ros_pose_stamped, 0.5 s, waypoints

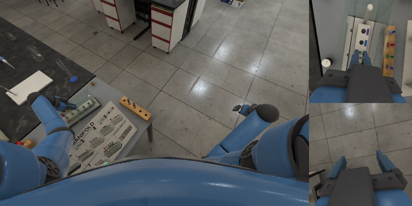R 357 -529 225, 37 -30 -88, -63 -78 0, 94. L 529 522 105, 24 -30 -92, -77 -64 0, 15. Base. Camera 95 -5 885, 48 -3 -88, -6 -100 0
right_pose: {position: {x: 0.3569, y: -0.5290, z: 0.2251}, orientation: {x: 0.914, y: -0.323, z: 0.230, w: 0.083}}
right_gripper: {position: 0.0940}
left_pose: {position: {x: 0.5290, y: 0.5216, z: 0.1051}, orientation: {x: 0.888, y: -0.415, z: 0.178, w: 0.085}}
left_gripper: {position: 0.0145}
base: {forward: 0.0000, left: 0.0000, turn_left: 0.000}

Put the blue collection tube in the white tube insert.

right_pose: {position: {x: 0.3571, y: -0.5290, z: 0.2251}, orientation: {x: 0.914, y: -0.323, z: 0.230, w: 0.083}}
left_pose: {position: {x: 0.5294, y: 0.5219, z: 0.1052}, orientation: {x: 0.888, y: -0.414, z: 0.178, w: 0.086}}
left_gripper: {position: 0.0295}
base: {forward: 0.0000, left: 0.0002, turn_left: 0.000}
